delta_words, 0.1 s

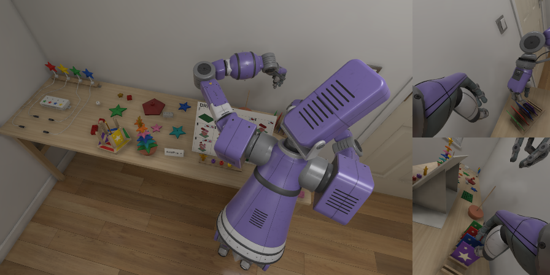R 512 1015 909, -7 100 5, -83 -9 55, 12, tips 15 33 124, 24 60 126, 7 60 125, -10 40 66. L 381 821 950, 7 100 5, -71 9 -69, 12, tips 15 -33 125, 24 -60 126, 7 -60 126, -10 -40 66. Base. Camera 1909, 1 80 59, 100 -2 0

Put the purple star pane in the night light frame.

R right 1 down 6 near 1 tipaway 0 close 1t500500500i500500500m500500500r500500500 L right 0 open 1t500500500i500500500m500500500r500500500 B500500500
